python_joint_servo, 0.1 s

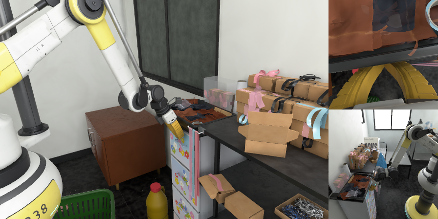R joints -62 59 156 -9 63 20, 384 578 144, 34 33 -88, 69 -72 0, 0. Torso joints 129. Camera 592 -315 606, -28 90 -33, 96 28 -5
arm.servo_j([-1.076, 1.030, 2.726, -0.161, 1.106, 0.347])
arm.gripper.move(0.000)
torso.move(0.129)

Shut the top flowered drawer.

arm.servo_j([-1.076, 1.030, 2.725, -0.161, 1.105, 0.348])
